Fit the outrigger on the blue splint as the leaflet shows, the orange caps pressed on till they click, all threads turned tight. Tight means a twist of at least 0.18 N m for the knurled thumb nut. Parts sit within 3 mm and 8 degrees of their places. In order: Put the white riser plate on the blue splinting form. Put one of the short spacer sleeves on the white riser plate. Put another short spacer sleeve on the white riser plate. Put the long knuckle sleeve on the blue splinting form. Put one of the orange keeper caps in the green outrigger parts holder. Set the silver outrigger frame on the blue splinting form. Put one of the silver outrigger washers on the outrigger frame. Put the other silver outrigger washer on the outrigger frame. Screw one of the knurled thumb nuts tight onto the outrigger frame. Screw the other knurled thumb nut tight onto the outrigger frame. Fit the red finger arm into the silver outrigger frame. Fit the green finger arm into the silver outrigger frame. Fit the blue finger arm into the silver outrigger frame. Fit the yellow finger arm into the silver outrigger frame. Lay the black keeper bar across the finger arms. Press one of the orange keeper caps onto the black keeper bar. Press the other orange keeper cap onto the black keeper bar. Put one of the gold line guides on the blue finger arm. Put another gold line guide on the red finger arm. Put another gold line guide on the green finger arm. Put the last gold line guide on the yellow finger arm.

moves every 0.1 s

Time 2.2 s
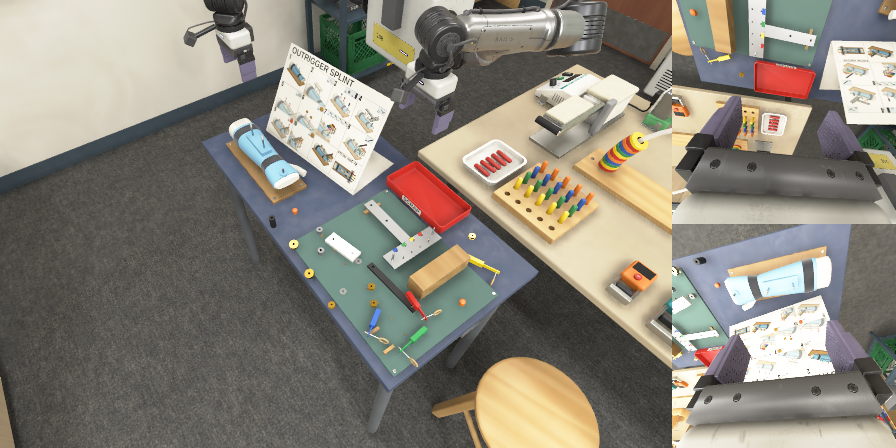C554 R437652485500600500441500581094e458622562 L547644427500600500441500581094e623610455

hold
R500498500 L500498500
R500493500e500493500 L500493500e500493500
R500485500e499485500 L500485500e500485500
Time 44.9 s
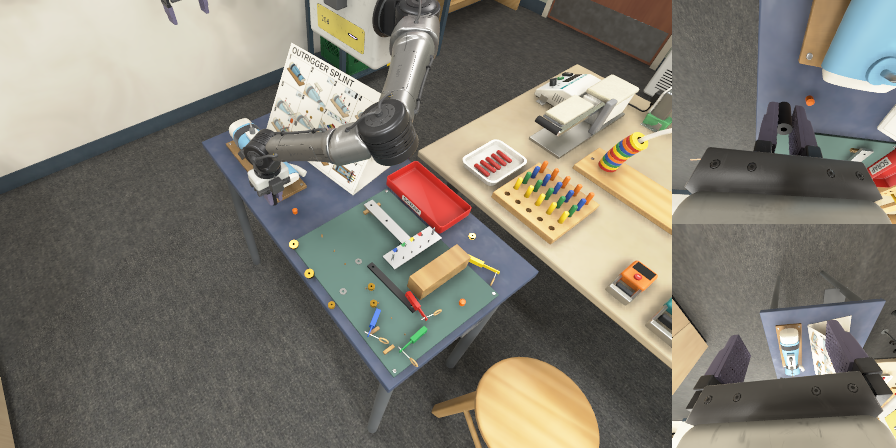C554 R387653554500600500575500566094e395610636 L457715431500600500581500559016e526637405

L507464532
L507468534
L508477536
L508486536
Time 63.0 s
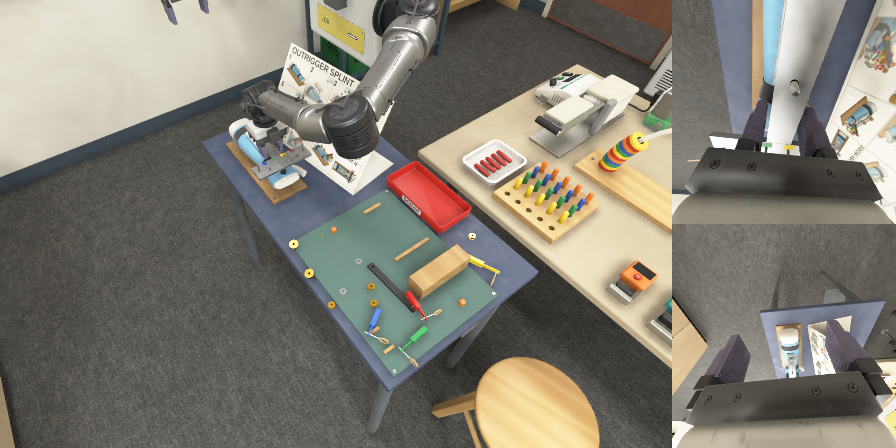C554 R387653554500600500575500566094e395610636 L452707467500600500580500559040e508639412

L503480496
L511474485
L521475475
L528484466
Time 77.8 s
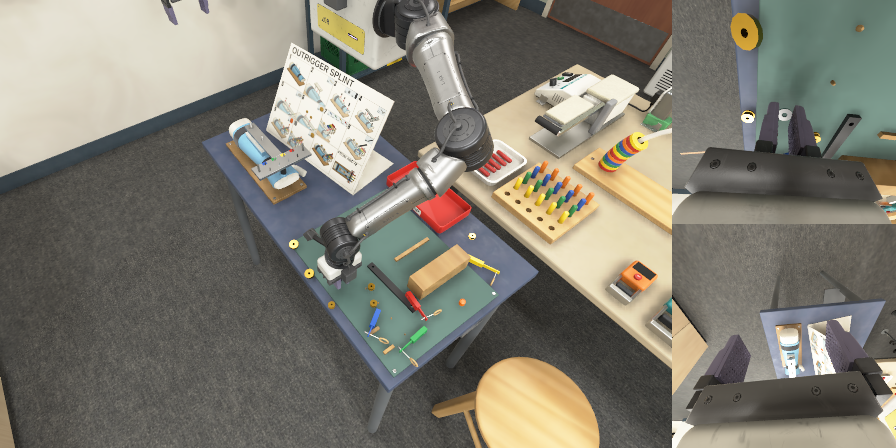C554 R387653554500600500575500566094e395610636 L502728374500600500581500559016e565641405

L478478539
L477480542
L477480542
L477480543
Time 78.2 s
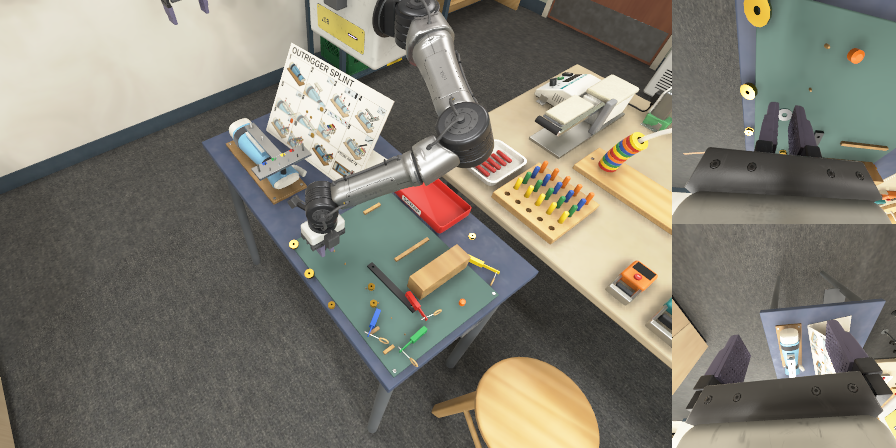C554 R387653554500600500575500566094e395610636 L491719393500600500581500559016e565637404

L477481542e488494498
L477481542e483491497
L477480542
L477480543
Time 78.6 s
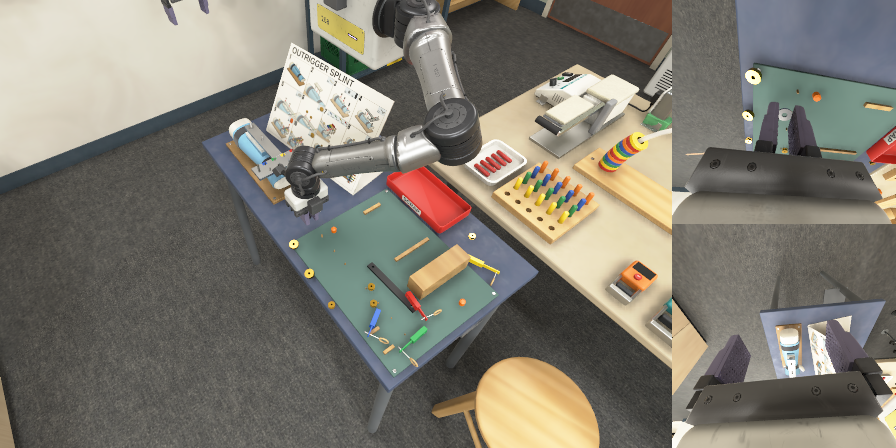C554 R387653554500600500575500566094e395610636 L481710411500600500581500559016e558634403

L477480543
L477481543
L477481542500499500500
L477482542e464493502
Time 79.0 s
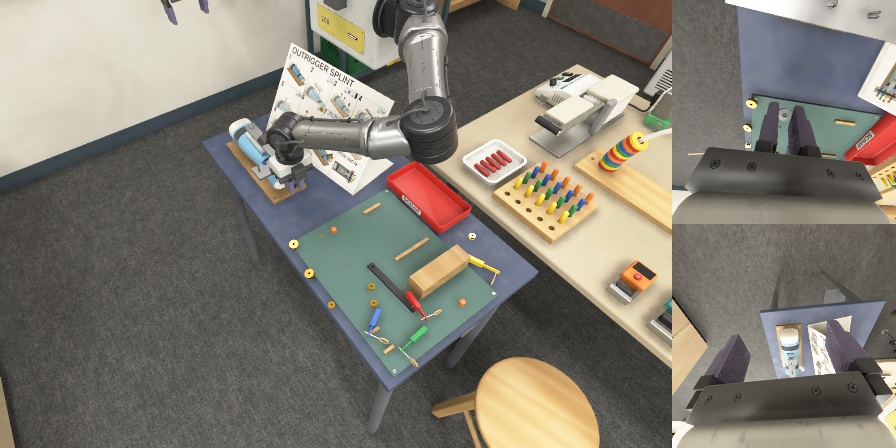C554 R387653554500600500575500566094e395610636 L471701430500600499580500559016e546633403

L476484543
L476488544
L476491546
L476494546
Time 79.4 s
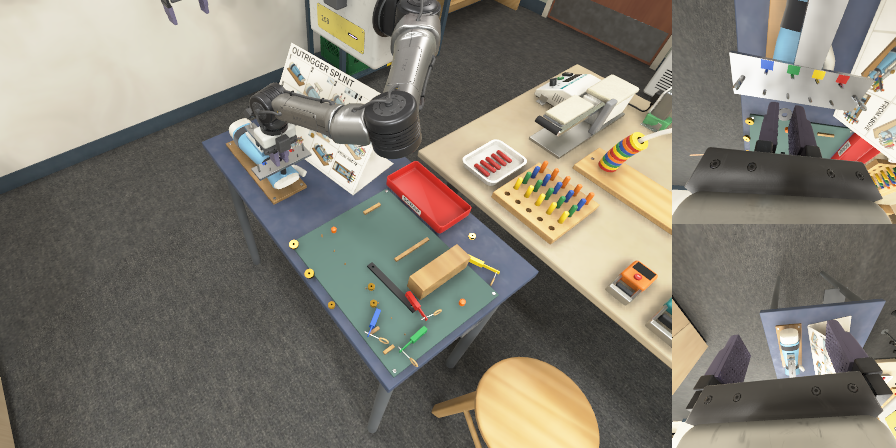C554 R387653554500600500575500566094e395609636 L460696449500600499580500559016e528631405

L475496546e452499515
L475497545
L476498544
L479499540
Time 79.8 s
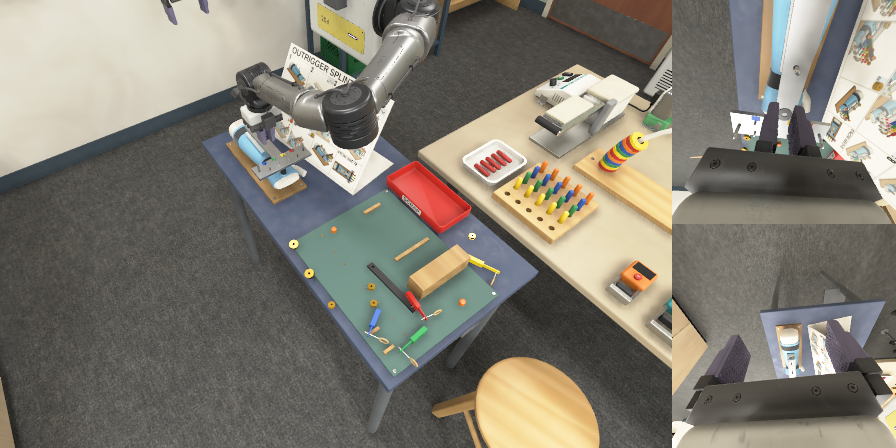C554 R387653554500600500575500566094e395610636 L449695469500600499580500559016e508632412

L484499531
L489499521
L494499510
hold
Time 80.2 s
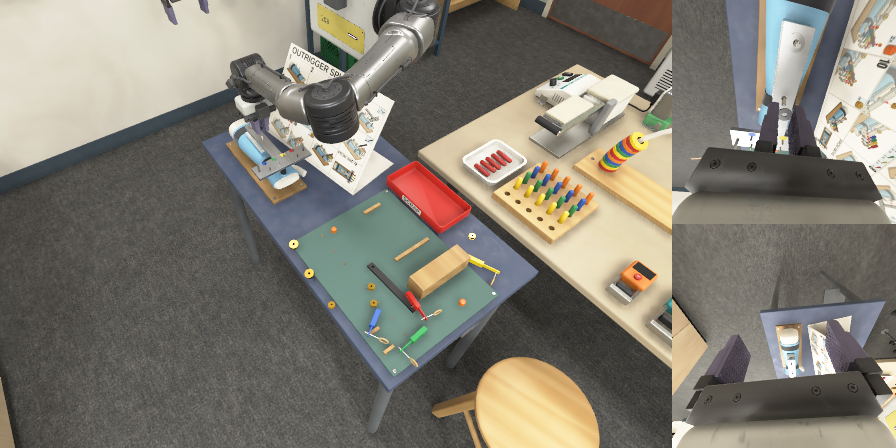C554 R387653554500600500575500566094e395610636 L445695476500600500580500559016e498633417

hold
hold
L501507499
L502514498
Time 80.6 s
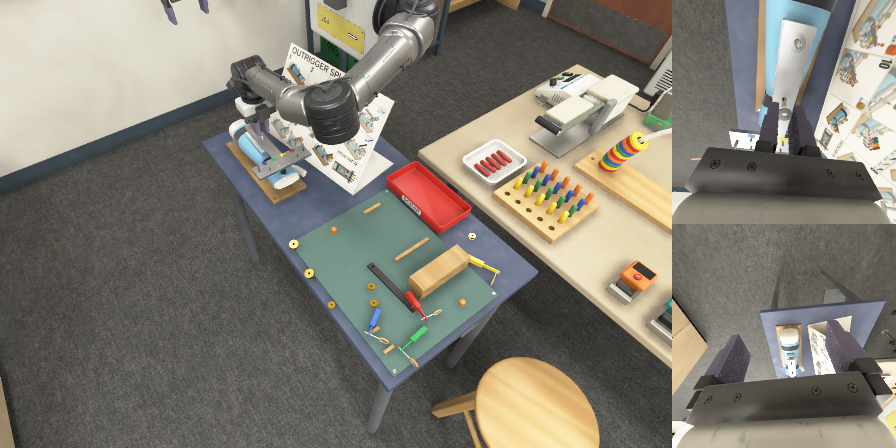C554 R387653554500600500575500566094e395610636 L445697476500600500580500559016e499633417

L502514498
L501511499
L500510499e499502501
L500510500
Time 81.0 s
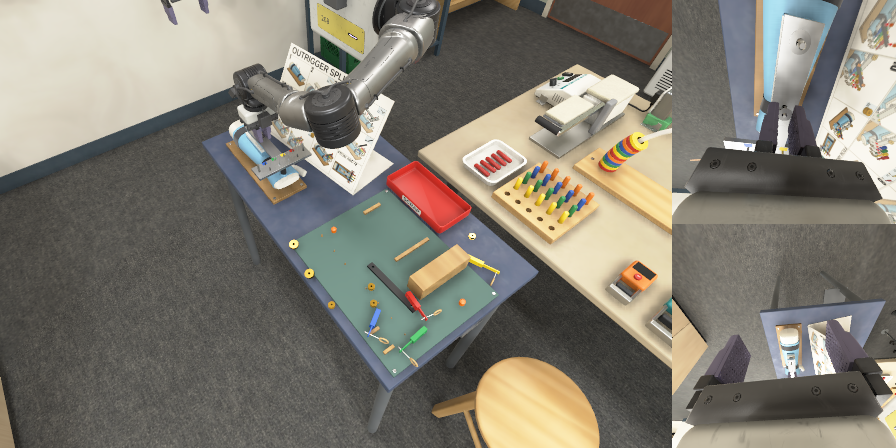C554 R387653554500600500575500566094e395610636 L445702475500600500580500559016e499636417

L500509500
L500508500
L500504500
hold
hold
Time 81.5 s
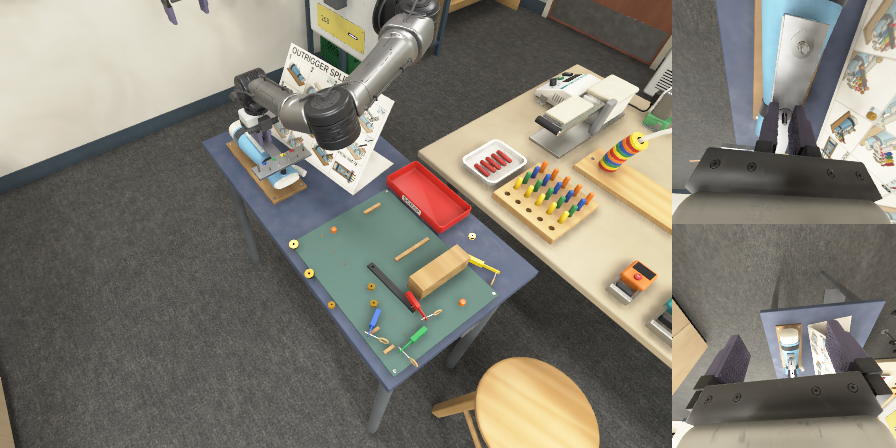C554 R387653554500600500575500566094e395609636 L445704476500600500580500559016e499638417

L500501500500500500510
L500501500500500500508
hold
hold
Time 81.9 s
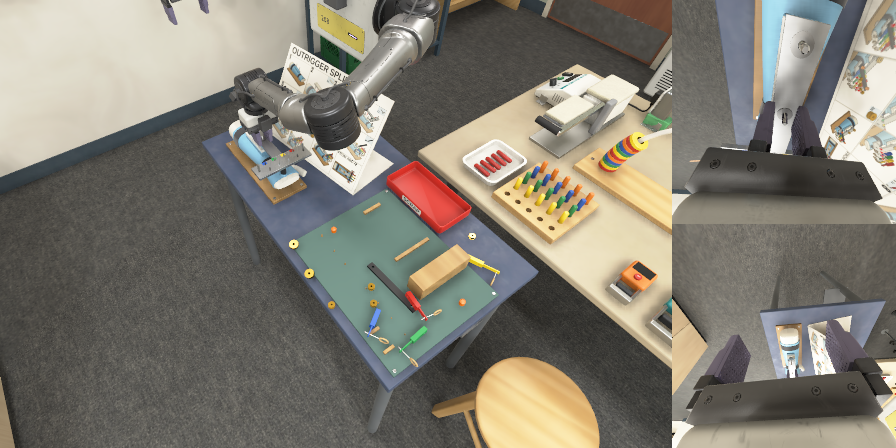C554 R387653554500600500575500566094e395609636 L445704475500600500580500559024e499638417

hold
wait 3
L501491499500500500508
L502482496500499500500
L504480488500494499500
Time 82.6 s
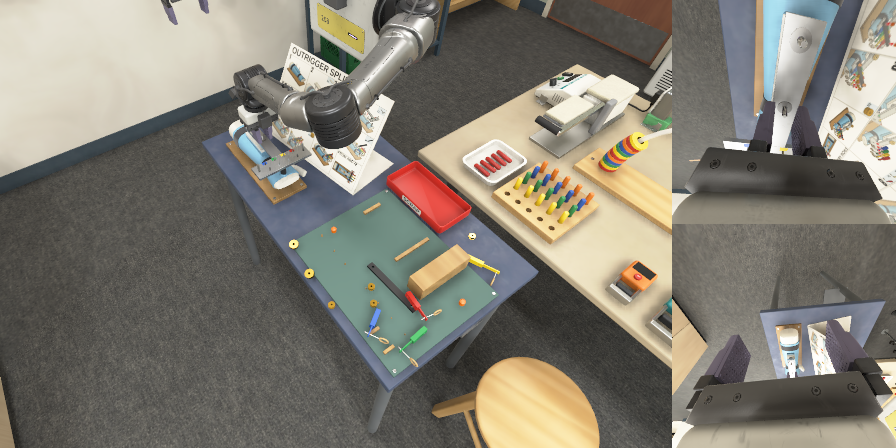C554 R387653554500600500575500566094e395610636 L446701475500600500580500560024e500636416

L507483479501488498500
L510487471501484497500
L512490466501483497500
L512491463501483498500
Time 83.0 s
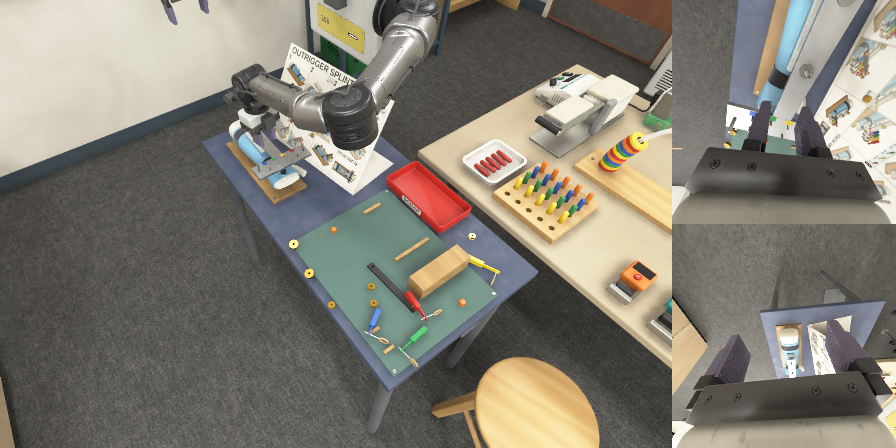C554 R387653554500600500575500566094e395610636 L450694463503600502565497576032e510632411

L513493463501483498500e532493486
L512497464501483497500e530495488
L511501467502483497500e526498491
L510504471502483498500
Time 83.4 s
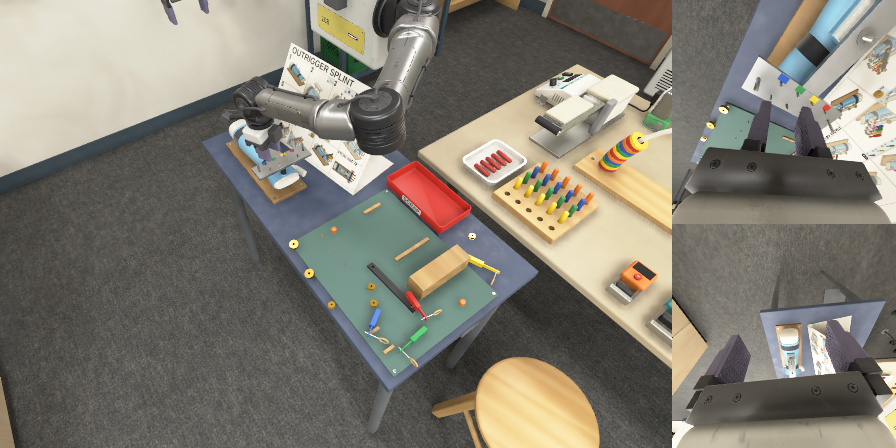C554 R387653554500600500575500566094e395610636 L455693448506600506543492590032e523630406

L509507474502483498500
L508510478502483498500
L507512479502482499500
L507514478502482499500
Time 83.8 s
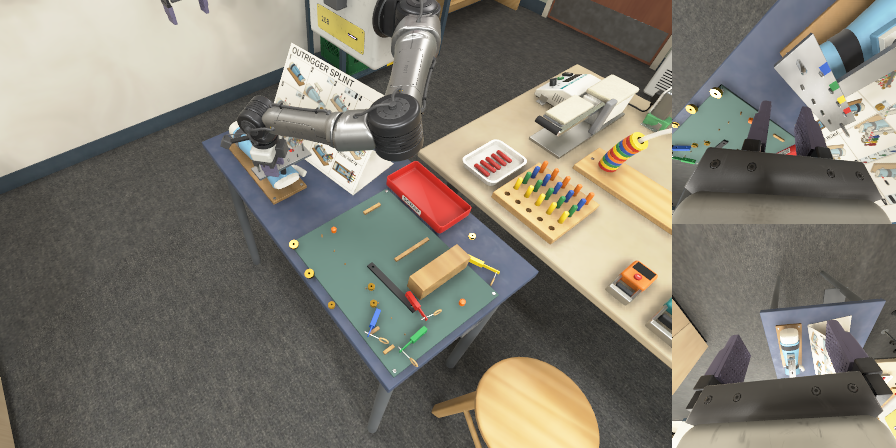C554 R387653554500600500575500566094e395610636 L459697437506599510518489598032e531633404

L508516474502483498500
L510520471502483499500
L511523468502483499500
L512526465502483499500e517509499
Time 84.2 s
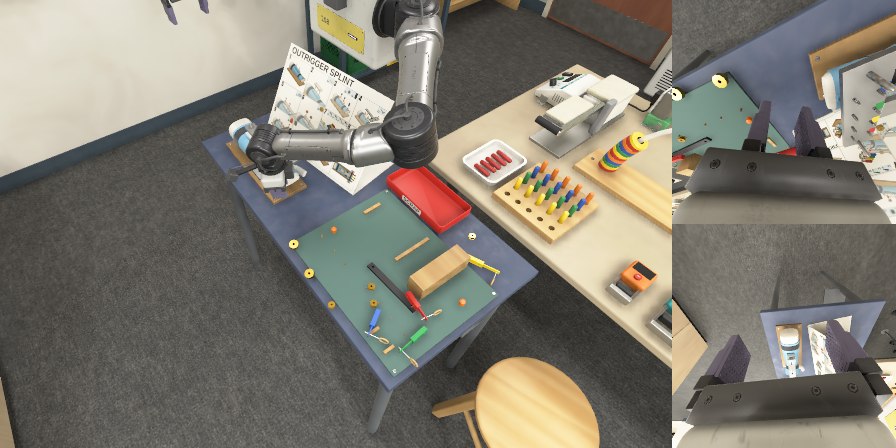C554 R387653554500600500575500566094e395610636 L464705425505599515491485598032e539638403

L511526464503484500500e515509500
L510524466503483500500e513509500
L510522470502483500500
L509520474502484500500
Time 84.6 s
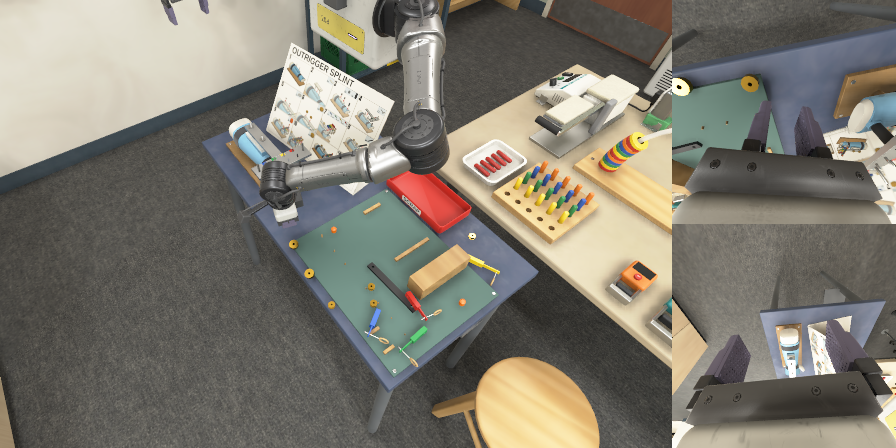C554 R387653554500600500575500566094e395610636 L468716410501598520466481592032e544642404

L508517476502485500500
L506513481501488500500
L504509487501492500500
L501505494
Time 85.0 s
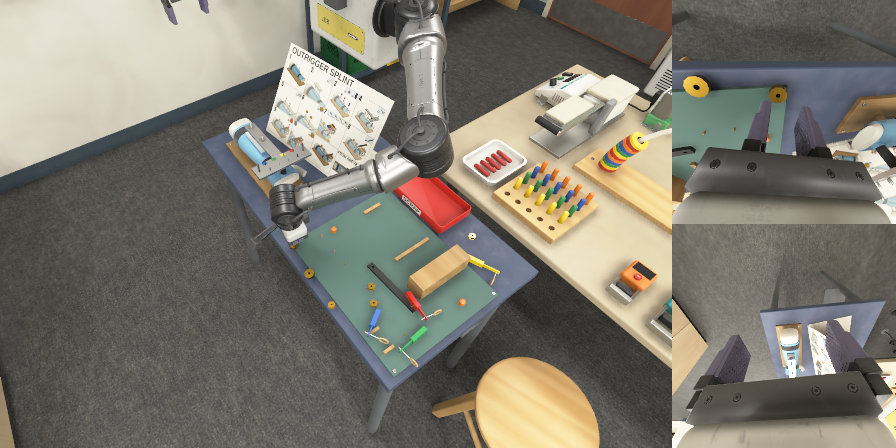C554 R387653554500600500575500566094e395610636 L471722402497597523450479584032e547645404

hold
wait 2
L500500500500500500506
hold
L500500500
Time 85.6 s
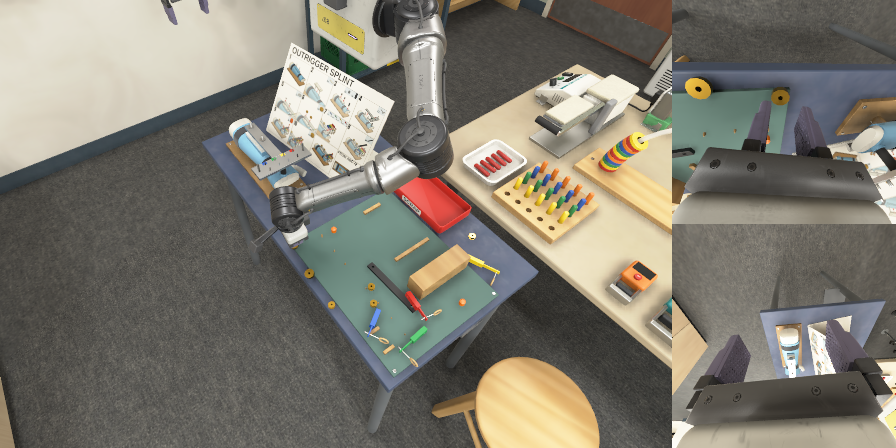C554 R387653554500600500575500566094e395610636 L471723401497597523450478584032e547645404

hold
hold
hold
L500501500
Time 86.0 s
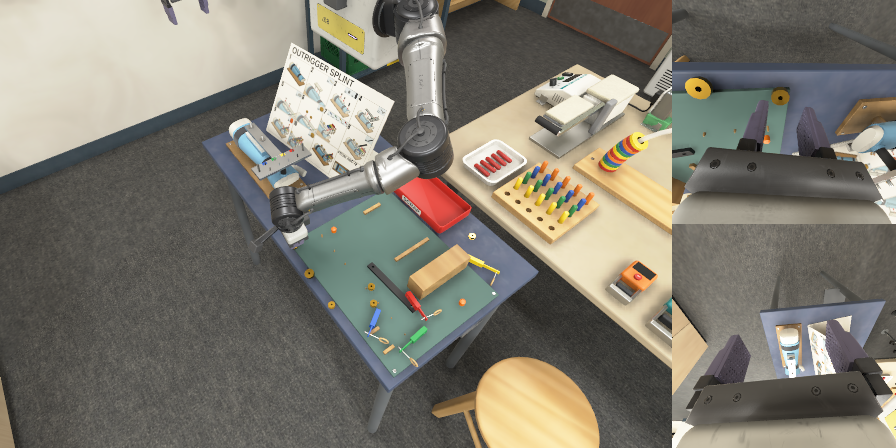C554 R387653554500600500575500566094e395610636 L471723401497597523450478584038e547645404

L500509500498499498500
L500518501496498496500
L499521502497498497500
L499520502498499498500
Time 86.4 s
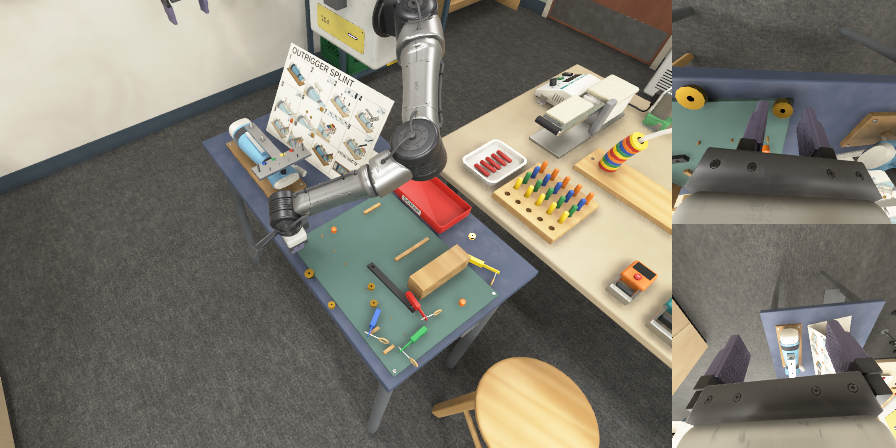C554 R387653554500600500575500566094e395610636 L471730402500598519447484583038e544648405

L501515502
L501510502
L500505501
hold
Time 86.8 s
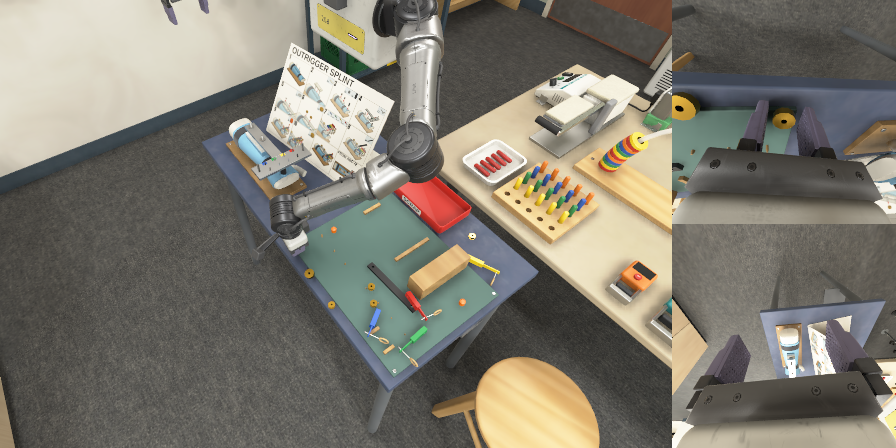C554 R387653554500600500575500566094e395610636 L471734402501598518447485583038e542650405

hold
L500501500500500500462
hold
hold
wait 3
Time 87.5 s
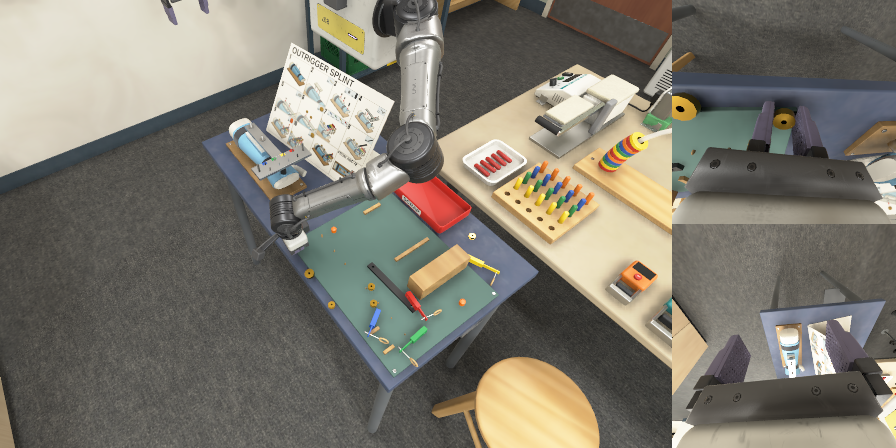C554 R387653554500600500575500566094e395610636 L471734402501598518447485583025e542650405

hold
hold
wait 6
L499492503500499500500e500491498
L497482508500497500500e503487497
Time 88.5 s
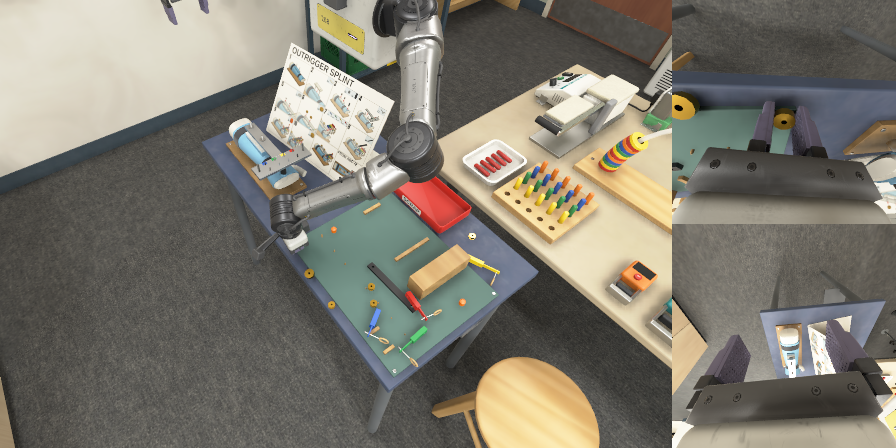C554 R387653554500600500575500566094e395610636 L471733403501598519446485583025e542649405

L493471515499492500500
L490466524498487500500
L487464531498485500500
L485465535498484499500
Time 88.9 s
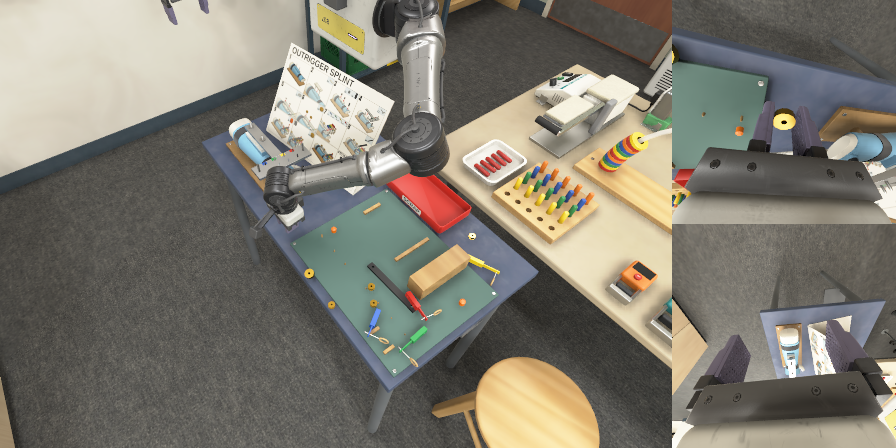C554 R387653554500600500575500566094e395610636 L467719413498599516433487573025e544642404

L485465536498483499500
L485465535499482499500e489484499
L485465535499483499500e484483500
L485466535498484499500
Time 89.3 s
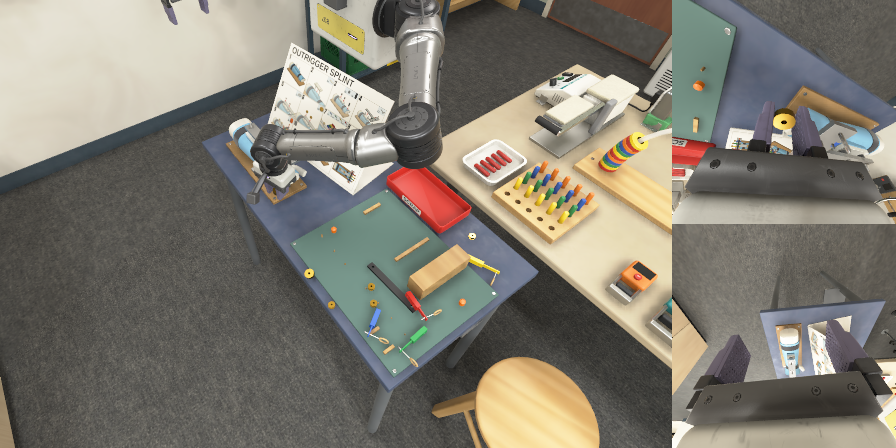C554 R387653554500600500575500566094e395610636 L460703428496599512416490554025e539636403

L485469536498484499500
L486473536499483499500
L488482531499483498500
L489492527499483498500
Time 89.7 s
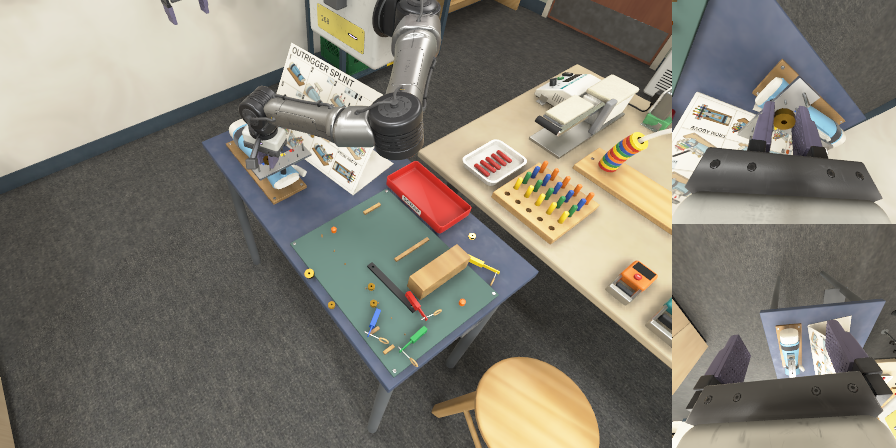C554 R387653554500600500575500566094e395610636 L454692443495600508405493532025e529631405

L487498533499483499500e469497509
L484502541499483499500
L482503545499485499500
L481503547499487498500
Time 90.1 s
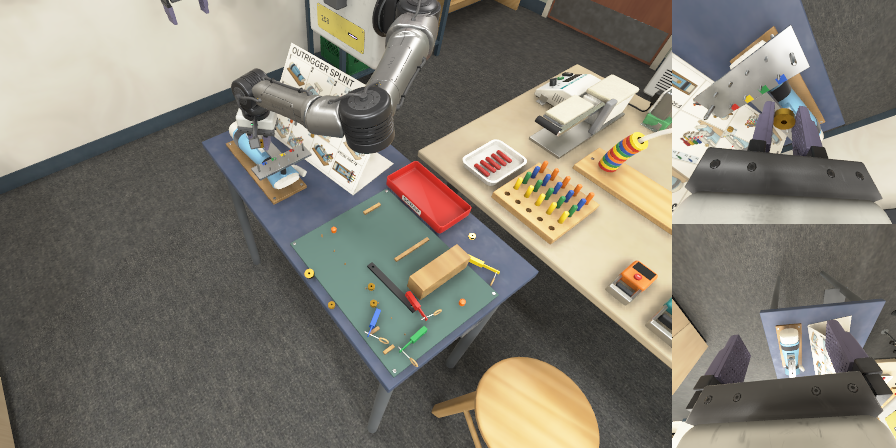C554 R387653554500600500575500566094e395609636 L447692460496600505400495507025e514632409

L481503548499486498500
L481503548499485499500e457504525
L482503546499485499500e459503527
L484503542500485498500e463505528
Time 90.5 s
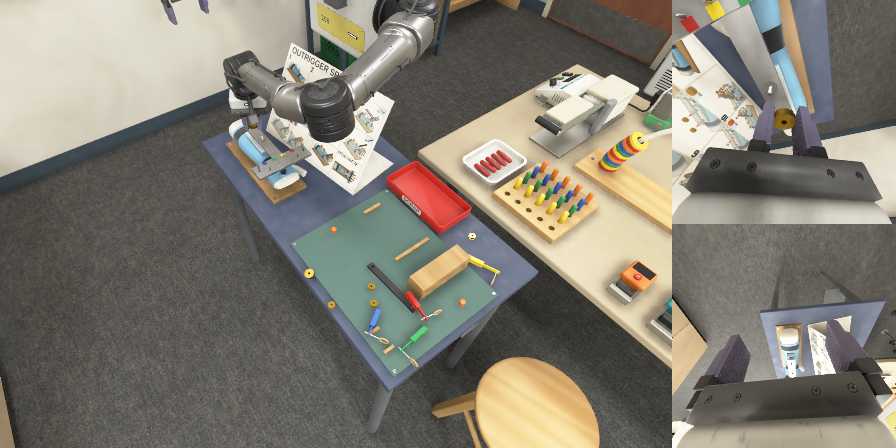C554 R387653554500600500575500566094e395609636 L438693480498600502401498486025e494634420

L488503532500488498500e473504522
L491501522500492499500
L496501510500496500500
L499500503
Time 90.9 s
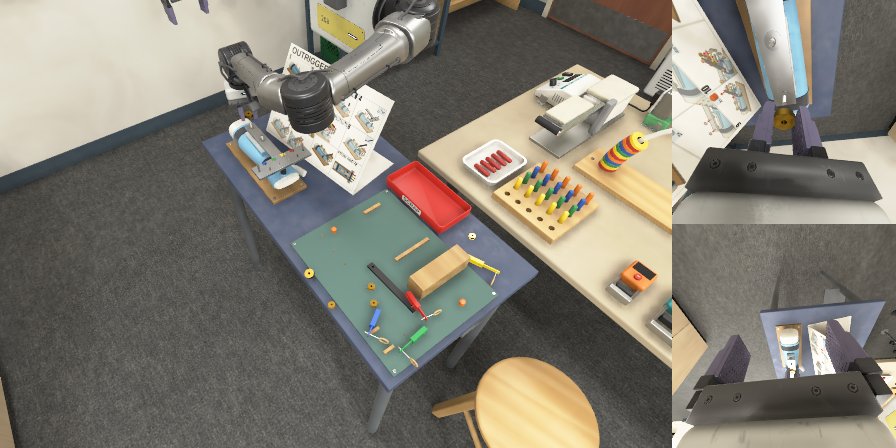C554 R387653554500600500575500566094e395610636 L434694491499600502404500473025e486635427

hold
hold
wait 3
L500499499
hold
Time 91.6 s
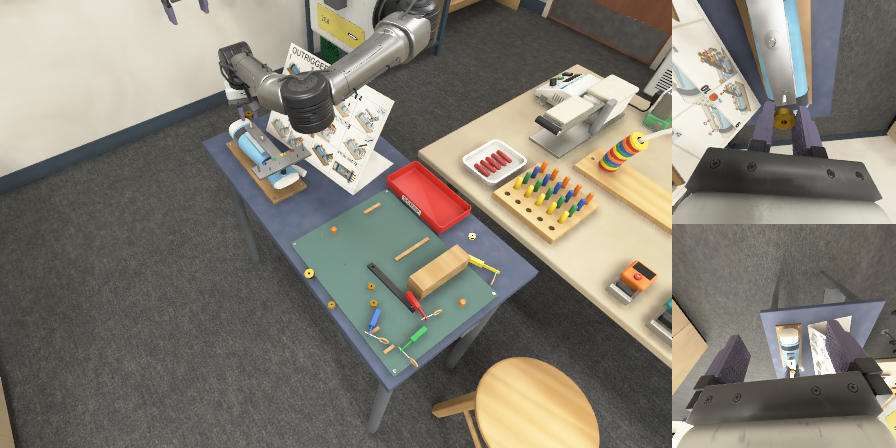C554 R387653554500600500575500566094e395610636 L434694491499600502404500473025e486635427

hold
hold
L500507500
L500514500
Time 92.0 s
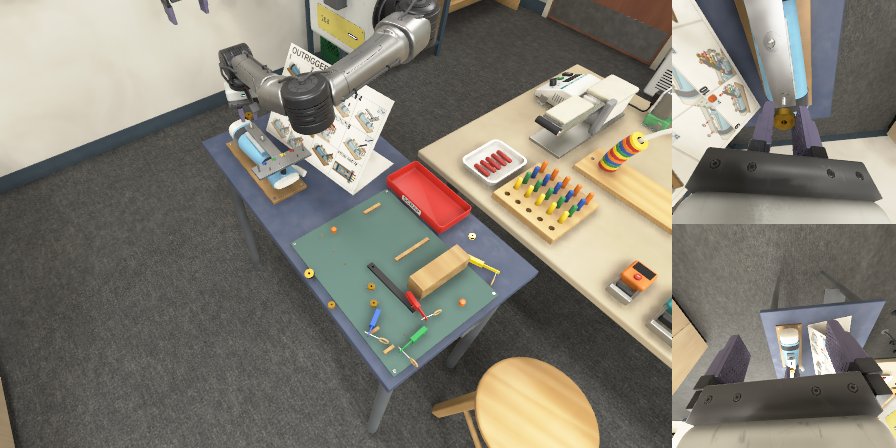C554 R387653554500600500575500566094e395610636 L434696490499600502404500473025e486636427

L500514500
L500510500
L500508499
L500508500
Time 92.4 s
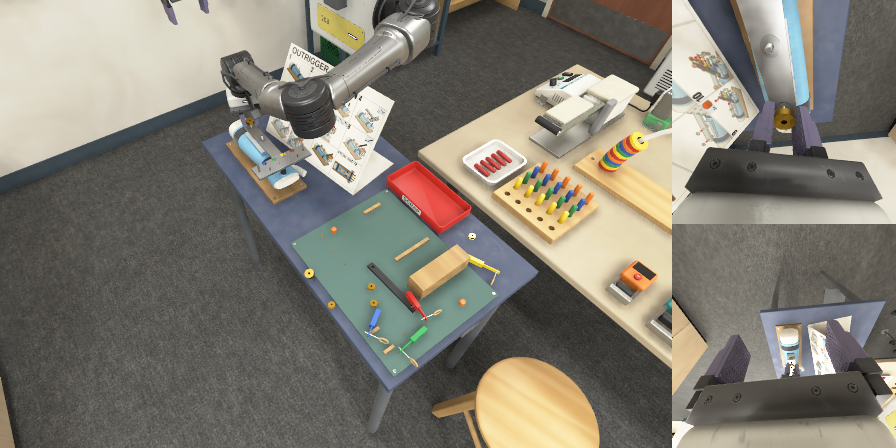C554 R387653554500600500575500566094e395610636 L434701490499600502404500473025e486639427

L500507500
L500506500
hold
hold
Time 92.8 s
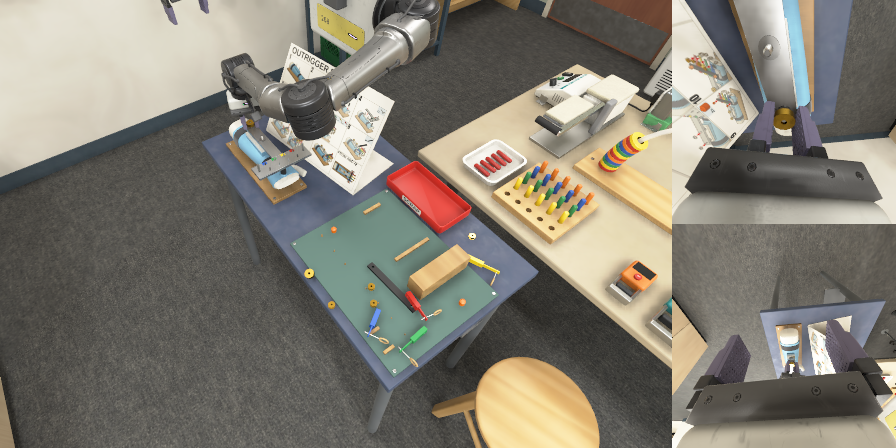C554 R387653554500600500575500566094e395610636 L434702490499600502404500473025e486640428

L501502499500523500500
L501502499500545501500e499494500
L500502499499554501500
L500502499499555501500
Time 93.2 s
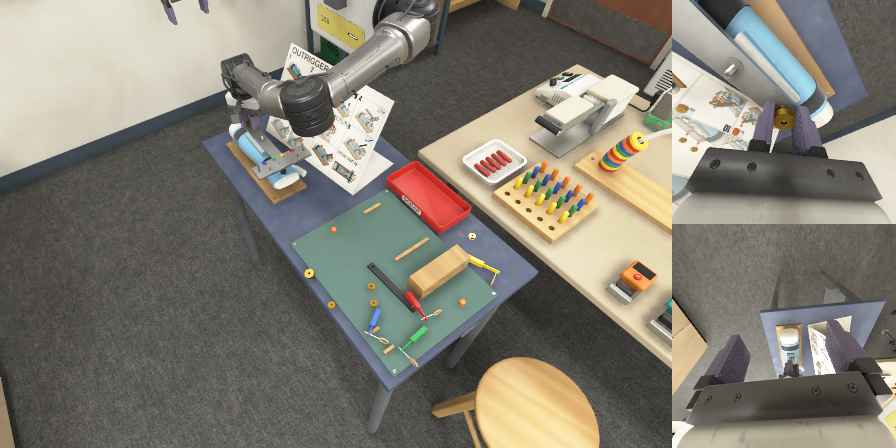C554 R387653554500600500575500566094e395610636 L434702490500600502407499536025e485638428

L500502499499555502500e498493501
L500502499500555502500
L500502500500555501500
L500502500499555501500e498493501
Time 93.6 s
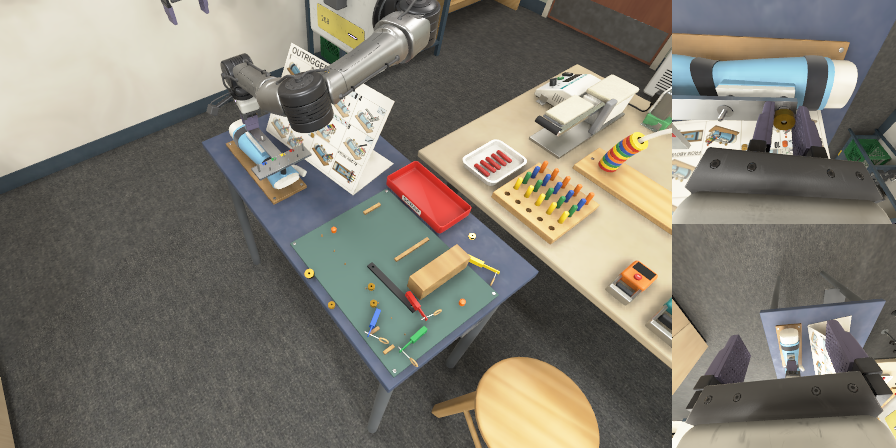C554 R387653554500600500575500566094e395610636 L434702490500600502462498593025e484636428

L500502500499555502500
L500502500500554502500
L501502500500555501500e499493500
L501502499500555501500
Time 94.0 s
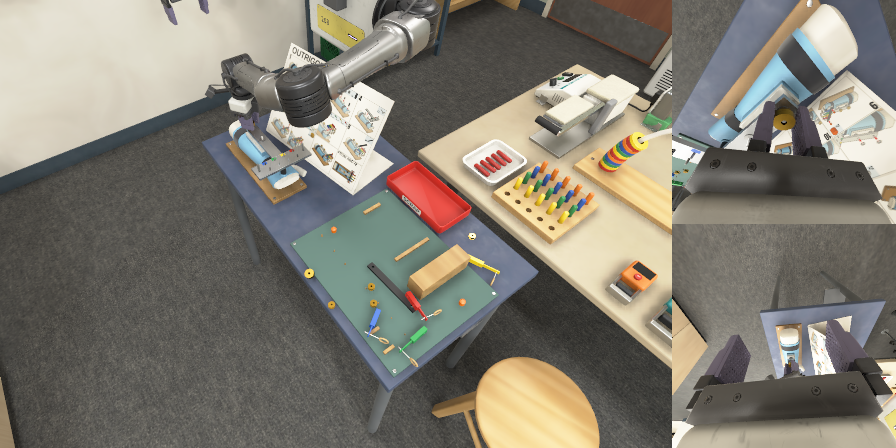C554 R387653554500600500575500566094e395610636 L434702490499600502542498591024e484632428

L501502500499555501500
L500502499499555501500e498494502
L500502500500556501500
L500502500499555501500
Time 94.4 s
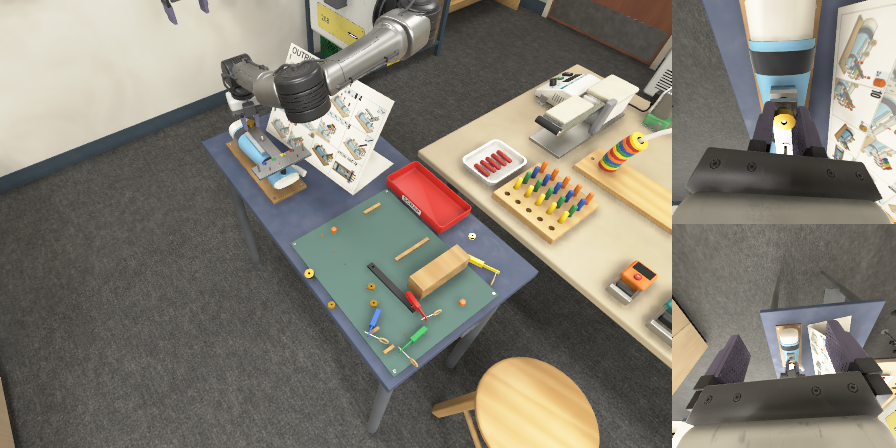C554 R387653554500600500575500566094e395609636 L434702490500600502595500531024e483630429

L500501500499555501500
L500501500500555501500e498494501
L500501500500555502500
L500501500500555502500
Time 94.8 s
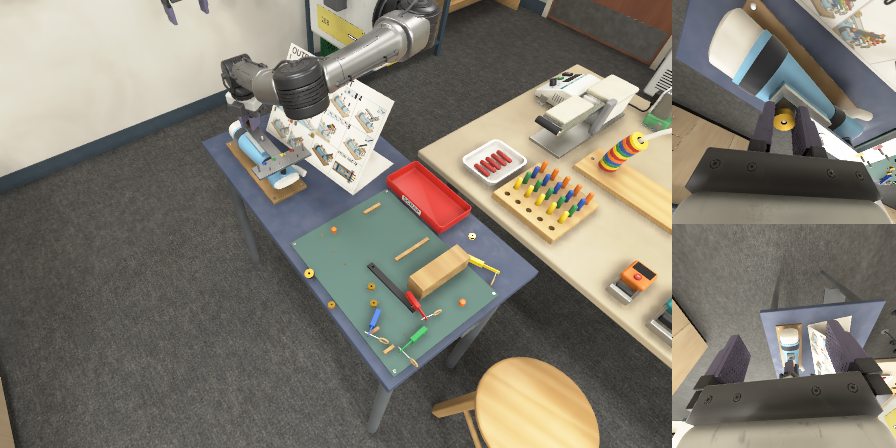C554 R387653554500600500575500566094e395610636 L434703490500600502587502451024e482628429

L500501500499555502500
L501501500500554502500e499496501
L501501500500554501500
L501501500500555501500
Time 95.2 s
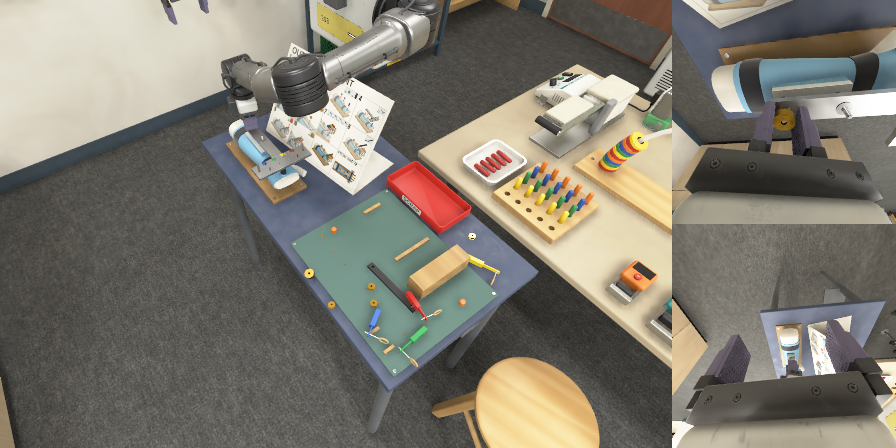C554 R387653554500600500575500566094e395609636 L434703490500600502524502403024e482627430

L501501500500554501500e500497500
L501501500500554501500
L500501500500555502500
L500501499500551502500e501497499
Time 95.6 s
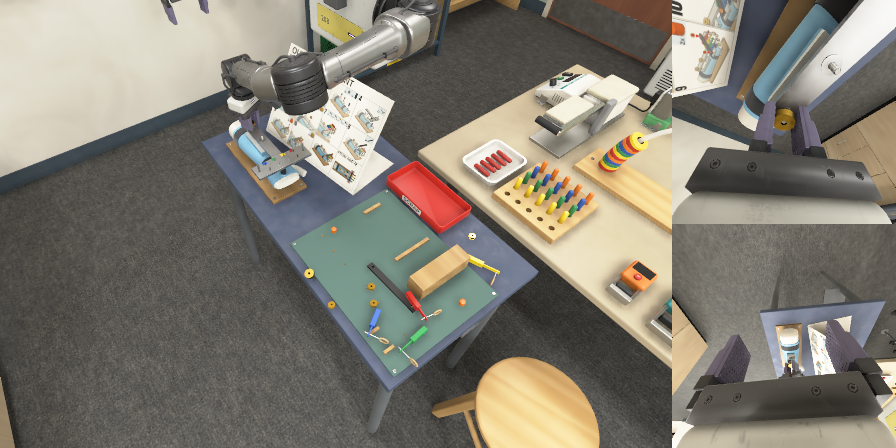C554 R387653554500600500575500566094e395609636 L434703490499600502445502416023e482626430

L501501499500532501500
hold
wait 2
L500501499500500500510
L500501499500500500509
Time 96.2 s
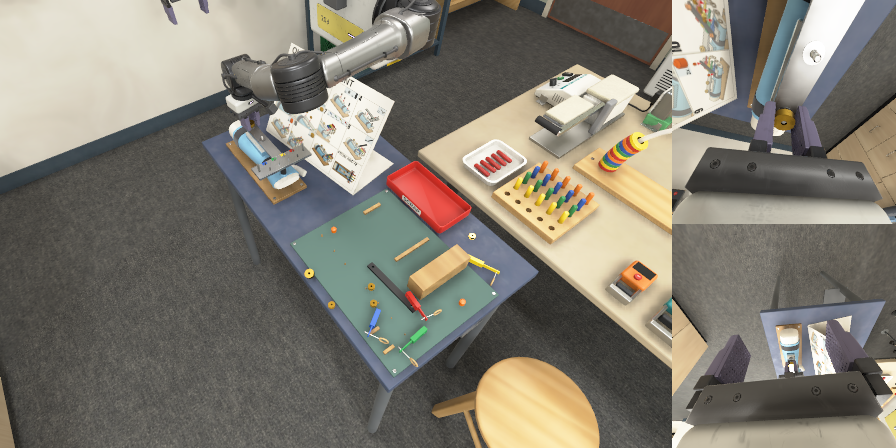C554 R387653554500600500575500566094e395610636 L434703490499600502430501428023e482626430

hold
hold
L500500500
hold
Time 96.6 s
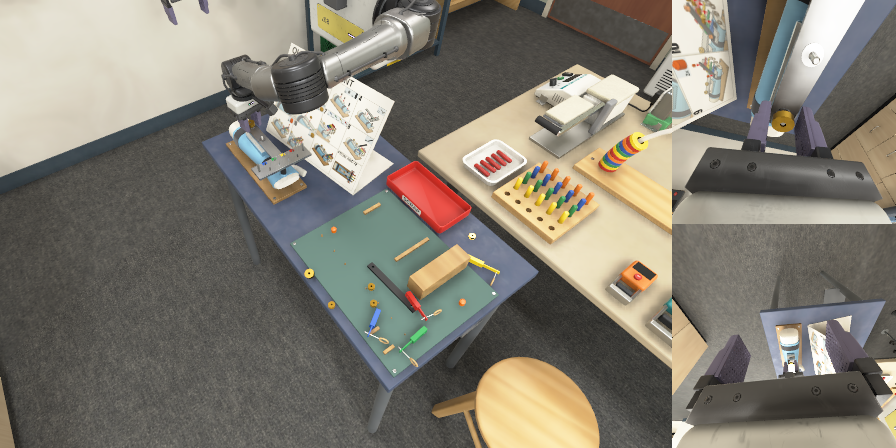C554 R387653554500600500575500566094e395610636 L434703490499600502431501428032e482626430

L500499501500487500500
L500500500500466499500
L500500500500451499500e500501500
L500500500500446499500
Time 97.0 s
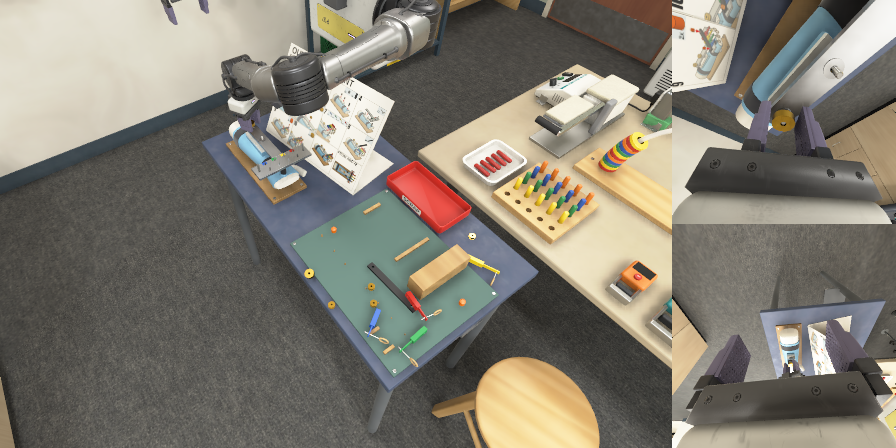C554 R387653554500600500575500566094e395610636 L434703490499600502468502405032e482626430

L500500500500445499500
L500500500500446499500e500502500
L500500500501446499500
L500500500501446499500
